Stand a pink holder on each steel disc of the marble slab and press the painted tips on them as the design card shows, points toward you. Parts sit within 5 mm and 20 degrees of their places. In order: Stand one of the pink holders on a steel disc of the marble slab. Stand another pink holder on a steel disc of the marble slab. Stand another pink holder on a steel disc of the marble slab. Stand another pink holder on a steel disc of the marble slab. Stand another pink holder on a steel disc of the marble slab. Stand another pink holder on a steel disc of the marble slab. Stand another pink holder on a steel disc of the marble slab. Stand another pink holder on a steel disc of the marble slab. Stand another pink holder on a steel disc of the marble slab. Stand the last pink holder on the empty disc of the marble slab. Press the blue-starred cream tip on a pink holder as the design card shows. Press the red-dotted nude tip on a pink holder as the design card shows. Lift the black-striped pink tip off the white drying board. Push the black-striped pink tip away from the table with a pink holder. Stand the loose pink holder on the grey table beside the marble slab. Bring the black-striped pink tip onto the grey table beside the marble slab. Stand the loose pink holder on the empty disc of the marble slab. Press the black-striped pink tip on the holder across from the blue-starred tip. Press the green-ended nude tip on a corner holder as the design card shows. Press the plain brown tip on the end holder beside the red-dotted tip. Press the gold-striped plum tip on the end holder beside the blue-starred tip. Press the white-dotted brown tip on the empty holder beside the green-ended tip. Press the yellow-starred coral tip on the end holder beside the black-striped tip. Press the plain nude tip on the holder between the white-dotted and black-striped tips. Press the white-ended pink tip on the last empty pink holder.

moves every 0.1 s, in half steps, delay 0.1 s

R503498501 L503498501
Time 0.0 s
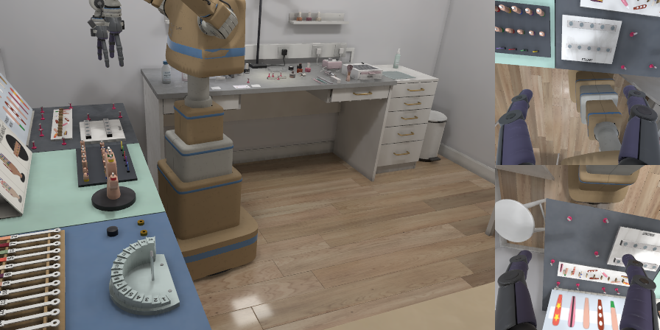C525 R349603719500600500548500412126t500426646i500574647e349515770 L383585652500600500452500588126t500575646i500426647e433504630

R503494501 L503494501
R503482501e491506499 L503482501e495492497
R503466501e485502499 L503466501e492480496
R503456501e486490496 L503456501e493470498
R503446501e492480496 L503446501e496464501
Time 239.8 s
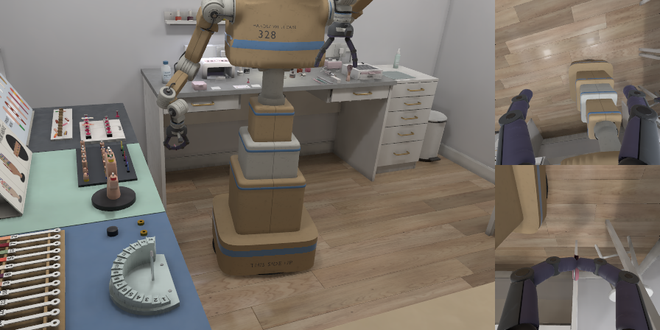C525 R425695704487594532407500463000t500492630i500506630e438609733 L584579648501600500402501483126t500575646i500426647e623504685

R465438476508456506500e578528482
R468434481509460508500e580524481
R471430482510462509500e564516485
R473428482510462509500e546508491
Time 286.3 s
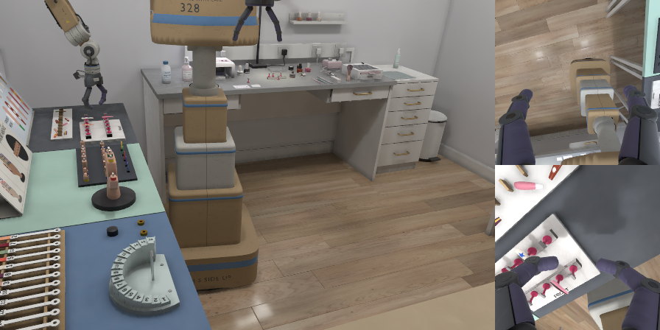C525 R348643680500600500522500597048t500467630i500532630e320523672 L510554616500600500402500481126t500575646i500426647e548479654

R425512542500404500500
R427512541498408501500
R427514541498406501500
R429514539498408501500
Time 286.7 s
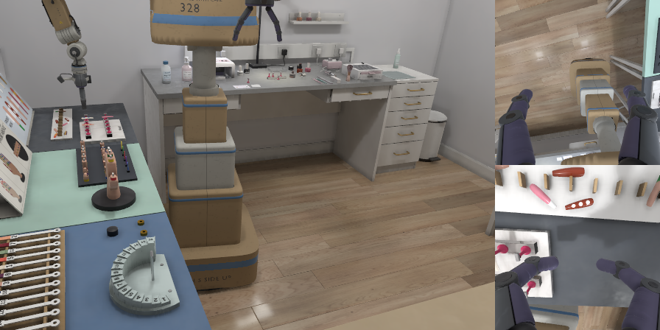C525 R332646689500600500455500589048t500467630i500532630e319523673 L510554616500600500402500481126t500575646i500426647e548479654

R429514541500408500500
R427516541501406502500
R431516538499410503500
R451510529500436500500
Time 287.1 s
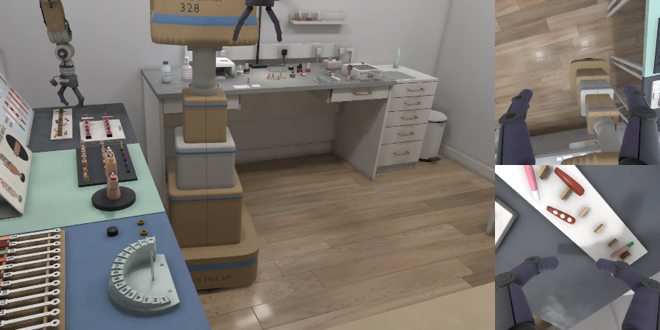C525 R316650697500600500408500540048t500467630i500532630e319527677 L510554616500600500402500481126t500575646i500426647e548479654

R470506518500460500500
R483504512499474503500
R483504512499476503500
R481504513501476502500
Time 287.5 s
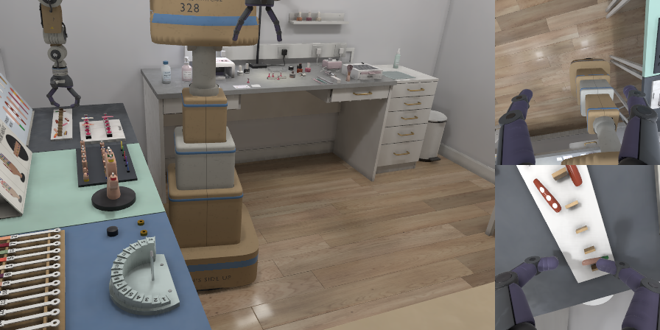C525 R308652701500600500400500505048t500467630i500532630e319532680 L510554616500600500402500481126t500575646i500426647e548479654

R481504513500476500500e504518501
R484506514500476500500e508528491
R479510511500474500500e511540488
R480512509500474500500e511538494
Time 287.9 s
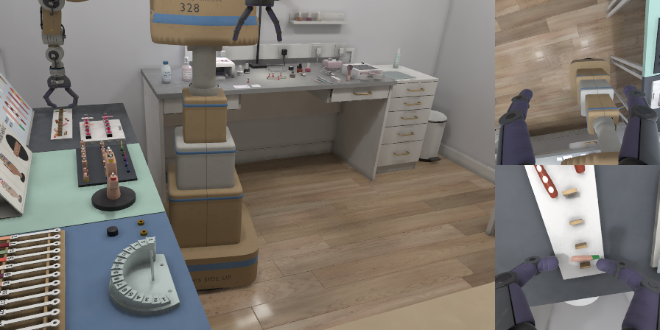C525 R304654704500600500401500487048t500467630i500532630e320536680 L510554616500600500402500481126t500575646i500426647e548479654

Re506520498
R498498507499496503500
R502496506
hold
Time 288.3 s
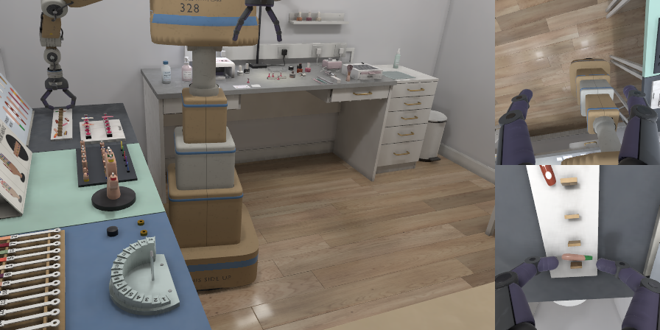C525 R301656705500600500403500475048t500467630i500532630e322541680 L510554616500600500402500481126t500575646i500426647e548479654

R501500502
R501508504
R502514506500498500500
R502510506
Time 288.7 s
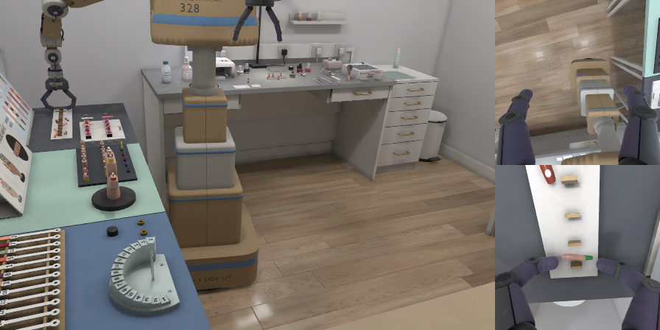C525 R301657705500600500403500475048t500467630i500532630e322542680 L510554616500600500402500481126t500575646i500426647e548479654

R501504504t500504500i500495500
R501500502
Ri500495500
Rt500503500i500498500
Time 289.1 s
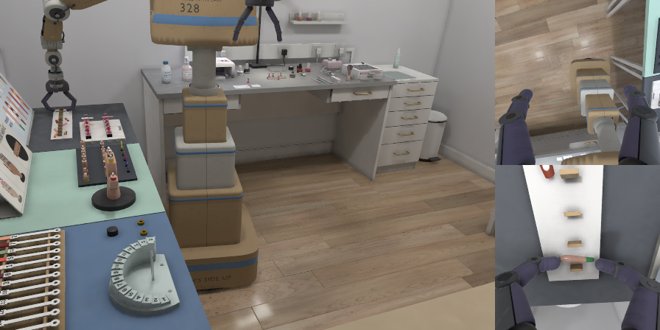C525 R301658705500600500403500474042t500470630i500529630e323544681 L510554616500600500402500481126t500575646i500426647e548479654

Rt500510497i500487495
Rt500513495i500482492
Rt500509497i500486495
R501494502i500487495
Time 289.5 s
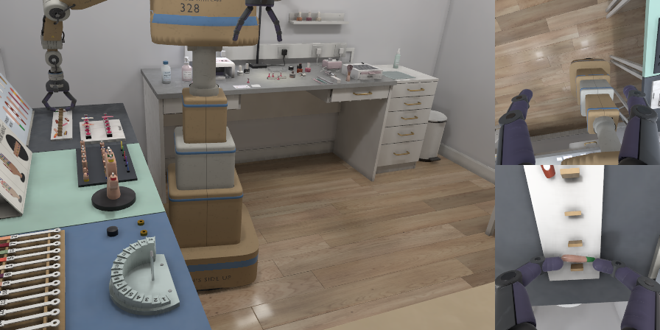C525 R301658705500600500403500474037t500474630i500527630e323544681 L510554616500600500402500481126t500575646i500426647e548479654

R505482496500506500500i500486494
R518466485500520500500t500509496i500485494
R535456471500540500500
R555458456500562500500i500486494
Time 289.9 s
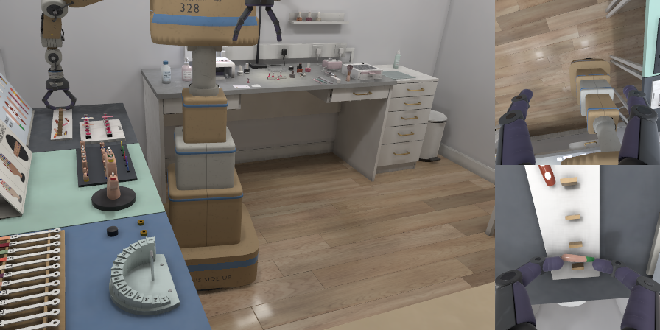C525 R303655704500600500402500480037t500474630i500527630e321539679 L510554616501600500402501481126t500575646i500426647e548479654

R569466443499578498500t500508496i500487495
R574474439499584498500i500488495
R574478439499584498500t500507497
R576482437499584498500i500489496
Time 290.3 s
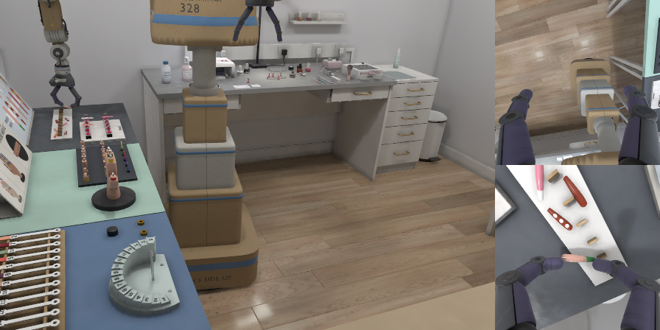C525 R316648692500600500405500532037t500474630i500527630e319525675 L511554616501600500402501481126t500575646i500426647e548479654

R574484437499582498500
R576486437499586498500
R574488439499586498500
R574490437499586498500
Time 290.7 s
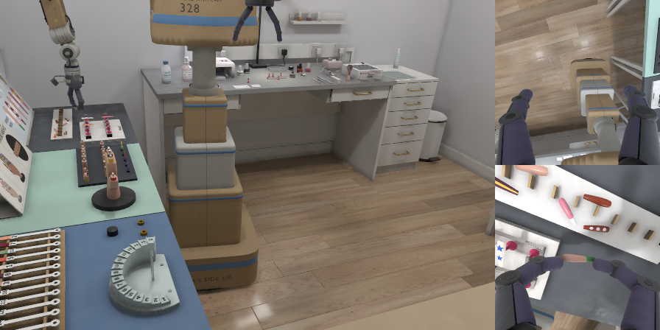C525 R331645679500600499442501581037t500474630i500527630e319520674 L510554616501600500402501481126t500575646i500426647e548479654

R574490437499586498500
R573492440500584500500
R574492439500586500500t500506497i500490496
R574494439500586500500
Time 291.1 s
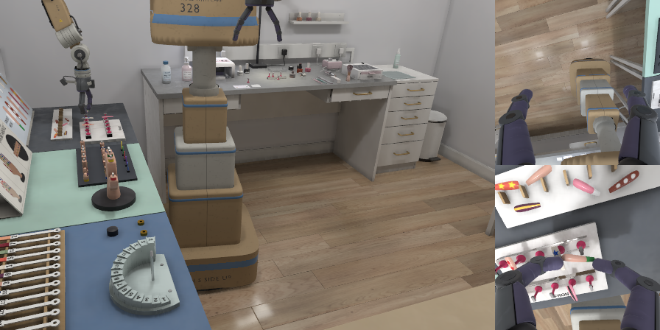C525 R347644665500600499501501600037t500474630i500527630e320523672 L510554616501600500402501481126t500575646i500426647e548479654

R574496437498586501500
R574496437501586502500
R574498439501584502500e536562439
R571502442501580502500
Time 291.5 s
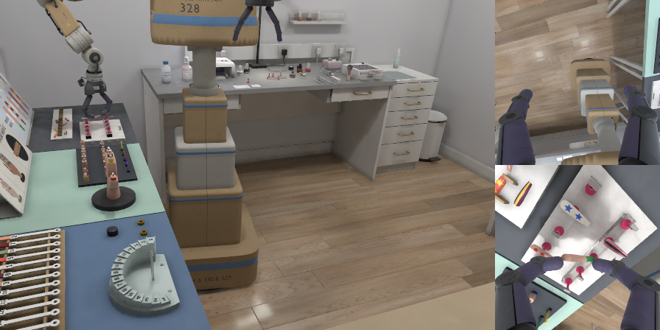C525 R362643651499600498559502580037t500474630i500527630e323534664 L510554616501600500402501481126t500575646i500426647e548479654

R561504450501570502500
R544508466501552502500
R525506481500532500500
R513502494
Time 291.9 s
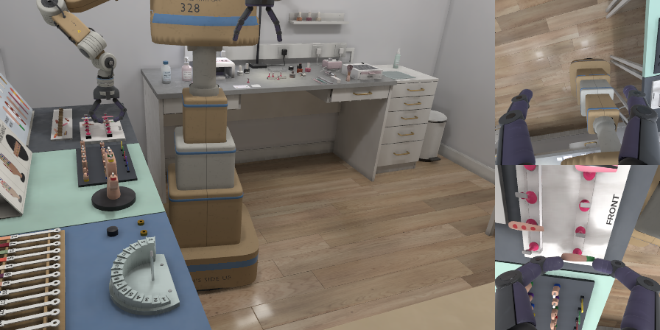C525 R374644640498600499591502542036t500474630i500527630e331545653 L511554616500600500402500481126t500575646i500426647e548479654

hold
hold
hold
R501504502505496503500
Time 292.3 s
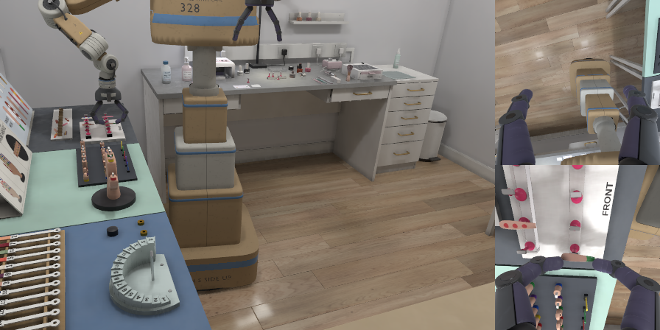C525 R376645639498600499593502537036t500474630i500527630e333546652 L510553616500600500402500481126t500575646i500426647e548479654

R499510503510494505500
R499510503508494504500
R501504502t500504498i500493497
R501500502t500501499i500498499
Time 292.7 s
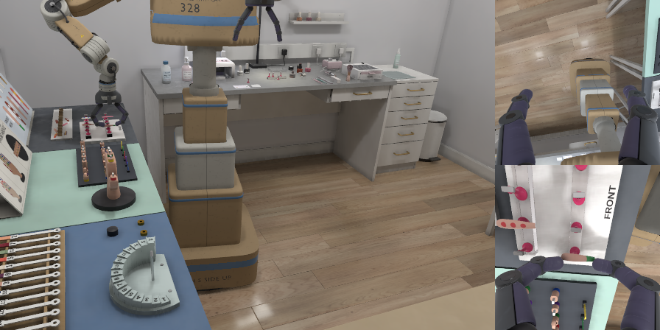C525 R375647639496600504592502540036t500474630i500527630e335548650 L510554616500600500402500481126t500575646i500426647e548479654

Rt500499500i500501500
Rt500497500i500503500
Rt500495501i500505501
Rt500495500i500504500
